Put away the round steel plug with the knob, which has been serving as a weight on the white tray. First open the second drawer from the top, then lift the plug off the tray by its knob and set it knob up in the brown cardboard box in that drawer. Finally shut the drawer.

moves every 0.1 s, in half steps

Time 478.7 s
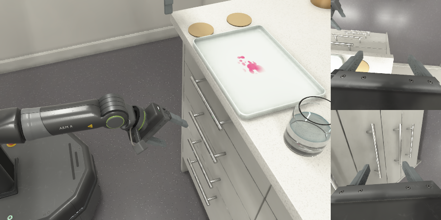C548 R501671383567571522433571478080e394620351 L493605446500600500468500595110e425573461

hold
hold
hold
hold
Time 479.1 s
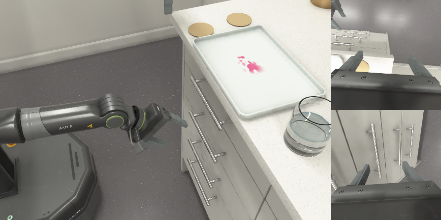C548 R501671383567571522433571478080e394620351 L493605446500600500468500595110e425573461

hold
hold
hold
hold
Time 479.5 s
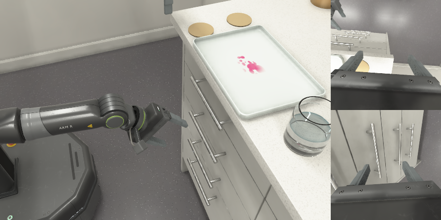C548 R501671383567571522433571478080e394620351 L493605446500600500468500595110e425573461

done
